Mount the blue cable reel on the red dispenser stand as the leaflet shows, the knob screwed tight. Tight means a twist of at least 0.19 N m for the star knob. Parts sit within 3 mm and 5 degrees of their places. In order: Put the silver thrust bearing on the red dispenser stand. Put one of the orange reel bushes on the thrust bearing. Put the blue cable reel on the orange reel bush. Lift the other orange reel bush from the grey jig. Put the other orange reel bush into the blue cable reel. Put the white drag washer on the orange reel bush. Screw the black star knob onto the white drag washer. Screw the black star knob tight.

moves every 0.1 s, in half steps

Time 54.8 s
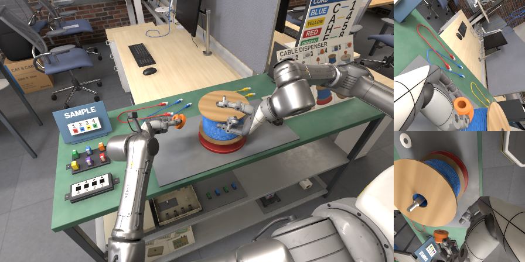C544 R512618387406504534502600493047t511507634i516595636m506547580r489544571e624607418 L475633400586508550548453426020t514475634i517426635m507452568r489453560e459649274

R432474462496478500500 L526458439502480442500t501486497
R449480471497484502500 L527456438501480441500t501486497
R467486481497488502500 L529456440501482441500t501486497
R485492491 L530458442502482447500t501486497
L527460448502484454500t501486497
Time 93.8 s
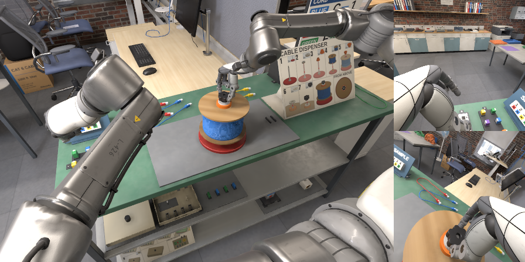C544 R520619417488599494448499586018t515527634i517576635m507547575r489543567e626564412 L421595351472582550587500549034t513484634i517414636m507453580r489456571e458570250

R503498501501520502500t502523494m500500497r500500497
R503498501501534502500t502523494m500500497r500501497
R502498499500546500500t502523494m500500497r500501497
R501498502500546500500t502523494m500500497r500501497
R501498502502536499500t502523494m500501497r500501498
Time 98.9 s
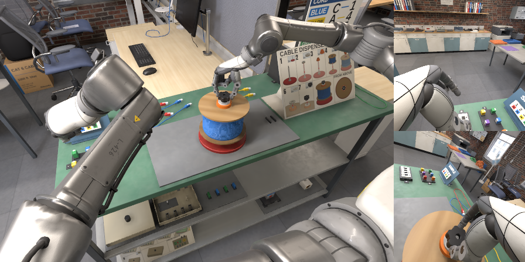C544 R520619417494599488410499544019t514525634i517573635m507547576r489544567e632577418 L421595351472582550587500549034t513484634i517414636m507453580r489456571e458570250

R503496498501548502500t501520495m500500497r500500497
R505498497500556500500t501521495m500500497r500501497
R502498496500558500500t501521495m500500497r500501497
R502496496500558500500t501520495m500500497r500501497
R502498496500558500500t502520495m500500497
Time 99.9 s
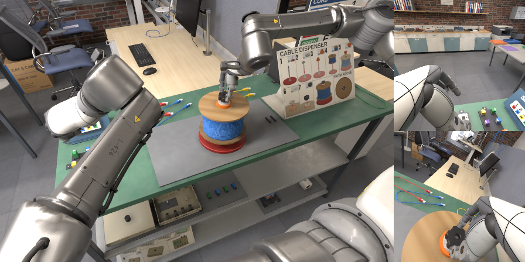C544 R520619417486599498481499598020t514524634i519573635m507548568r489547560e618559408 L421595351472582550587500549034t513484634i517414636m507453580r489456571e458570250

R501498497501512502500t502521495
Rt502521495
Rt503521495
Rt502519495i500481494
Rt501509498i499492498
R501496497t500499500i500501500
hold
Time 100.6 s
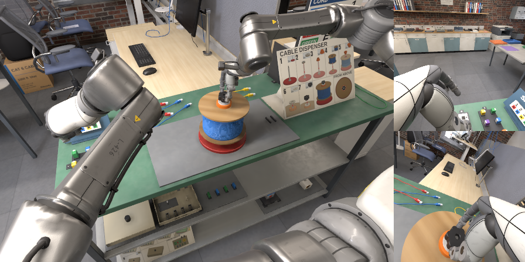C544 R520619417485599499484499599023t514523634i520575636m507548568r489547560e617559407 L421595351472582550587500549034t513484634i517414636m507453580r489456571e458570250

R500496496500504500500i500501500
R501496497t500500499
Rt500499500i500501500
R506482501t499496500i500506500m500500502r500499502
R509460499t499492500i499511499m500499506r500498505
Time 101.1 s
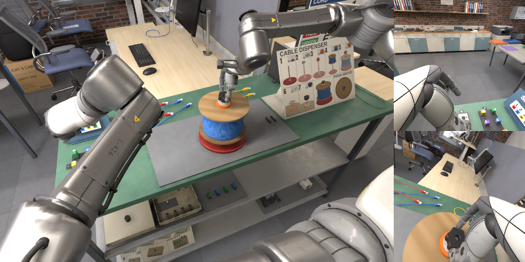C544 R520618417485599499485499599027t514520634i519577636m507548568r489547561e617558407 L421595351472582550587500549034t513484634i517414636m507453580r489456571e458570250

R518444496t499493500i498510500r500497507
R528442488500500504500t499497500i497505500m500500507r500498507
R550452474497496511500m499500506r500499506
R572464460494494518500m499500506
R587474451495494522500
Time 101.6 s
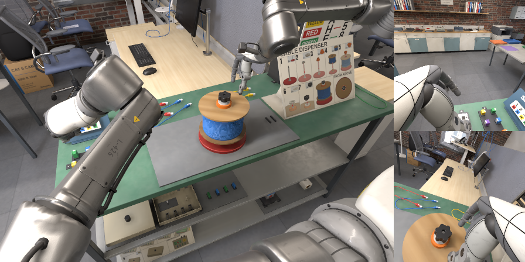C544 R531605411476597497483499599036t513515634i516587636m506547579r489544571e630552408 L421595351472582550587500549034t513484634i517414636m507453580r489456571e458570250

R589480447493494523500
R575486454493494519500
R552492466494496513500
R530496479
hold
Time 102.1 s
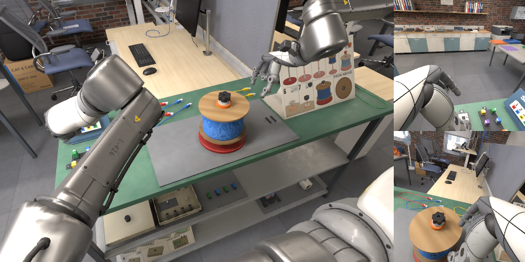C544 R544602401464593493480499598036t513515634i516587636m506547580r489544571e649551410 L421595351472582550587500549034t513484634i517414636m507453580r489456571e458570250

hold
hold
hold
hold
hold
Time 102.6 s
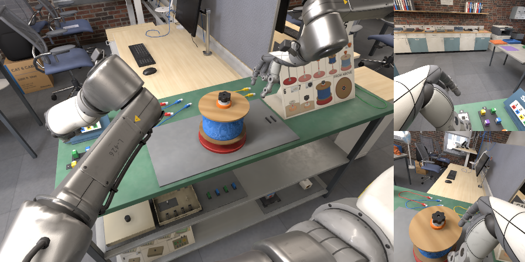C544 R544602402464593493480500598036t513515634i516587636m506547580r489544571e649551410 L421595351472582550587500549034t513484634i517414636m507453580r489456571e458570250

hold
hold
hold
hold
hold
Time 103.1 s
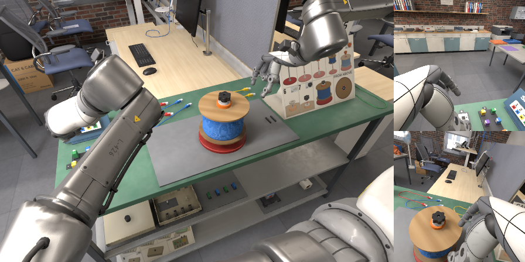C544 R544602402464593493480500598036t513515634i516587636m506547580r489544571e649551410 L421595351472582550587500549034t513484634i517414636m507453580r489456571e458570250

done
